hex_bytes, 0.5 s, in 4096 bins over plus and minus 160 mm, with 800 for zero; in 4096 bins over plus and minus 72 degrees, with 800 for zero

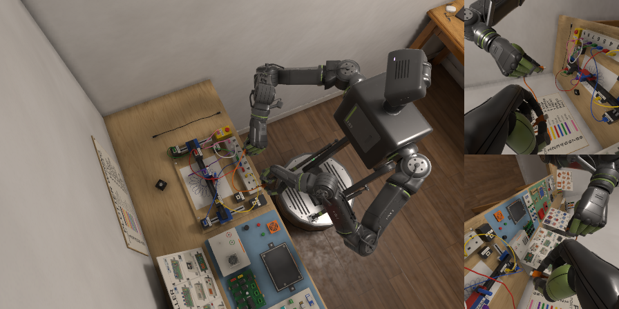R 88 1092 468, -54 80 -24, 42 1 -91, 0, tips 15 37 123, 16 59 124, 7 45 63, -10 42 56, -22 42 51. L 135 1059 320, -73 60 -34, 42 0 -91, 2, tips 17 -34 106, 18 -57 108, 6 -45 63, -10 -43 56, -22 -41 51. Base. Camera 1424, 3 92 38, 100 -3 0

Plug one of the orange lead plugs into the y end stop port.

6AA89C55D8478087D7FFF800800800800800800800800800800800800800800800C0E756BF57FF7EC802FED800800800800800800800800800800800800800800800800800800
